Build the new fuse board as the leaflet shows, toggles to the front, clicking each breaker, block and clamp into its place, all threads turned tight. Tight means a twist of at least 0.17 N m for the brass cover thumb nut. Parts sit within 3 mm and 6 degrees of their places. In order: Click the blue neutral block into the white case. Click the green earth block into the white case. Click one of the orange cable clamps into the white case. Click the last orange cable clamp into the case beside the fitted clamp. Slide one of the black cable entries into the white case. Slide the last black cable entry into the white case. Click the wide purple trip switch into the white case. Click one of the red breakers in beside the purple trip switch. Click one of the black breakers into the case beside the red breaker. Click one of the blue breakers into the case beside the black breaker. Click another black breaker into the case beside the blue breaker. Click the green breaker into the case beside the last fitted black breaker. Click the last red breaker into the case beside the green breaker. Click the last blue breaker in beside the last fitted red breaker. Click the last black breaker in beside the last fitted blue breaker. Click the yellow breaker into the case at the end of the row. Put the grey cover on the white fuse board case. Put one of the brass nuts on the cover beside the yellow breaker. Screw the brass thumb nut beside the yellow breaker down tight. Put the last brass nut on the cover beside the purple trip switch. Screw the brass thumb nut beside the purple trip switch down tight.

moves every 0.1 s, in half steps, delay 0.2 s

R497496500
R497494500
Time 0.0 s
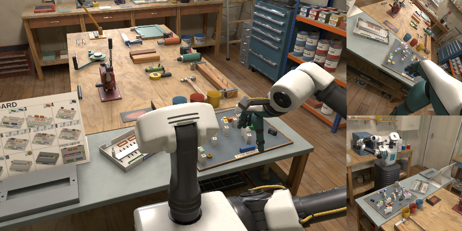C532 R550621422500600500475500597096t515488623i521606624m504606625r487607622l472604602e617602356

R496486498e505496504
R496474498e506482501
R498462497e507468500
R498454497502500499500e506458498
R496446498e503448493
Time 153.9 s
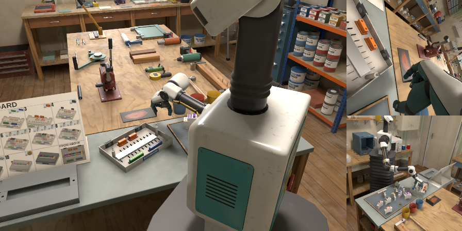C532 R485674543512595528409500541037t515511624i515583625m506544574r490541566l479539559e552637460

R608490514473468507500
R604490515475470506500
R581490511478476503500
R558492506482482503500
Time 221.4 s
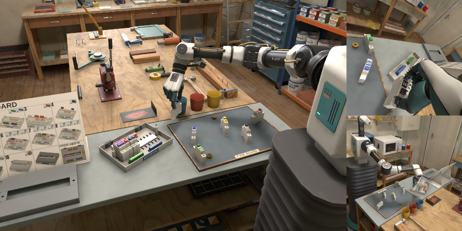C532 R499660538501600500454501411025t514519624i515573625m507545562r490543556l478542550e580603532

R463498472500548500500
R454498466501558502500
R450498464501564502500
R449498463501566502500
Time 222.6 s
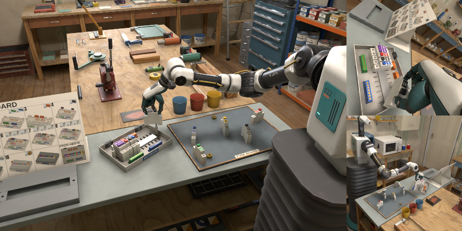C532 R471661521500600499400500506025t514519624i515573625m507545562r490543556l478542550e576627518

R449498463502564499500
R453500465502562499500
R457498467502556499500
R469498473503542500500
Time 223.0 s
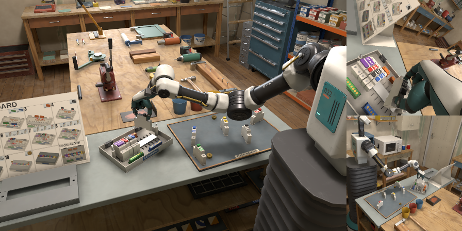C532 R461661514500600498412501548025t514519624i515573625m507545562r490543556l478542550e560638495

R482496481503528500500
R493496490502514499500
R499496496502506499500
hold
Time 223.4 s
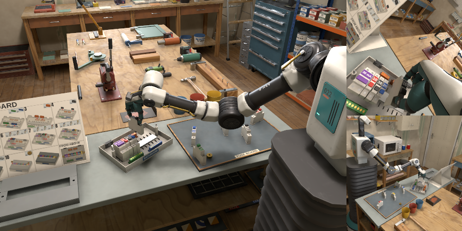C532 R454662510500600499428501569025t514519624i515573625m507545562r490543556l478542550e549638480

hold
Rt502519496
R500506497
R500526497498502501500
R500550497
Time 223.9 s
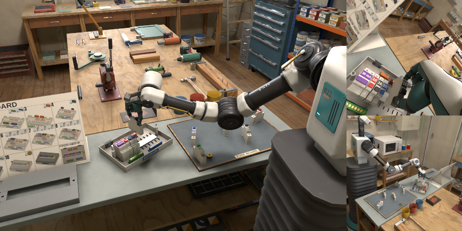C532 R454662510500600499429501570025t514519624i515573625m507545562r490543556l478542550e548637479

R500564497
R500566497
R500556497
R502540496
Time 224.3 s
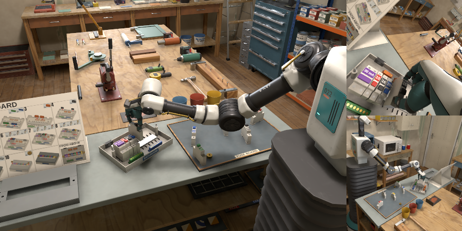C532 R454671509500600498430501571025t514519624i515573625m507545562r490543556l478542550e549639478

R502528496
R503524498
R502522499
R503524498
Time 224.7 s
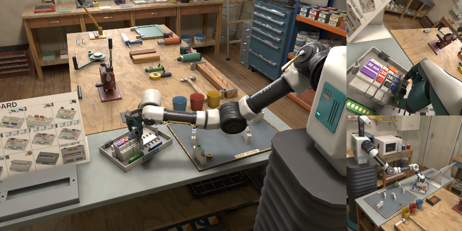C532 R454681509500600499430501571025t514519624i515573625m507545562r490543556l478542550e550640476

R503528498
R504530499
hold
hold
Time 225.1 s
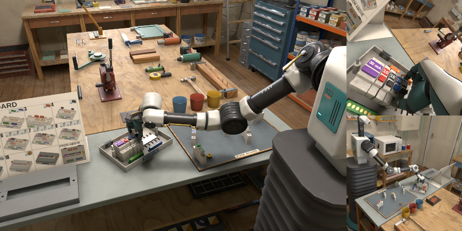C532 R453683509499600499429500571026t514518624i514572625m507545562r490543556l478542550e550640476

hold
R505512497
R505504497
R502496496
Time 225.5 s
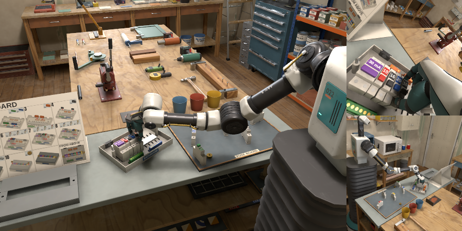C532 R453684509499600499430500571026t514518624i514572625m507545562r490543556l478542550e550640476

R502490496
R502490496
hold
hold
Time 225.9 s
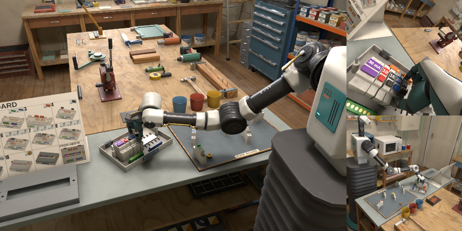C532 R453684509500600499430501571026t514518624i514572625m507545562r490543556l478542550e550640476

Rt501510499i501491499
R503494498t500499500i500499500
R503496498t500497500i500502500
Rt500496500i500503500
Rt500493500i500507500m500499503r500499502l500499501
R502494499t501495500i501508500m500499506r500496504l501498505
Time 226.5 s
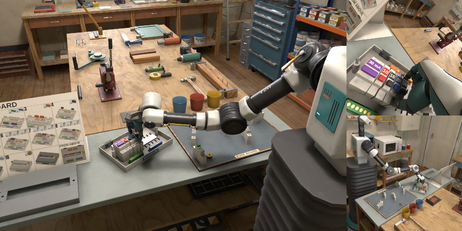C532 R453683509500600499430501571029t514516624i514575625m507545562r490543556l478542550e550640476

R502482499i501505500r500499505l500499504
R504466499500498500500t501500500m500500506r500499503l500500504
R515450494500486500500m500500505r500501504l501499504
R531448488500470500500m500499505
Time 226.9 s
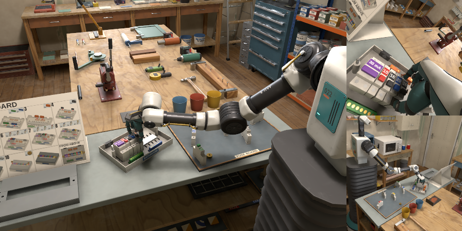C532 R453683509500600499430501571038t515511624i515582625m507544568r490540560l478540554e550640476

R544462483500450500500r500501503l501499503
R555480481500436500500r500500502
R559494480500432500500
R561496479500430500500r500499501
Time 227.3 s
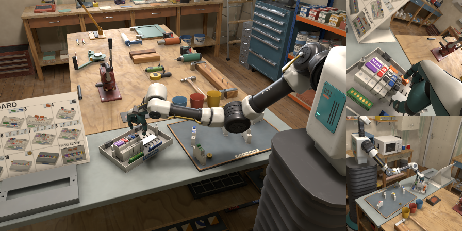C532 R458674507500600499418500557037t515511624i515582625m507543574r490541564l479539558e557643482

R560496477500428500500r500499501
R560496477499428498500
R560496474499428498500
R561496476499430498500
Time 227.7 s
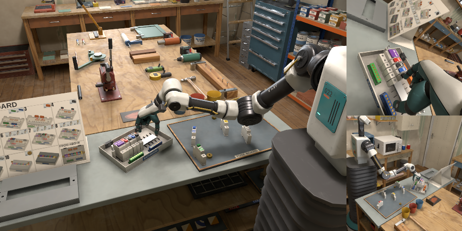C532 R469674504500600500401500513037t515511624i515582625m507543574r490541565l479539559e571644497

R560496477497430500500
R558496478497428500500
R558496478497430500500
R560496477500430500500
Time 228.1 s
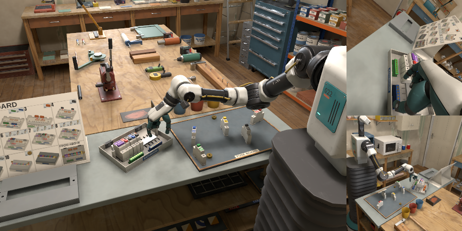C532 R481673499501600500406501466037t515511624i515582625m507543574r490540566l479539559e582636513

R560496477500430500500
R558496478499428498500
R558496478497428500500
R558496478497428500500
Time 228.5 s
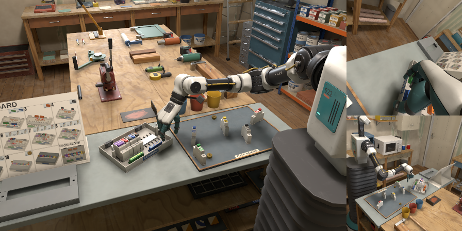C532 R493673495500600501433501426037t515511624i515582625m507543574r490540566l479539559e586625523

R559496480499430498500
R558496481499432498500
R558496478499430498500
R558496478499430498500
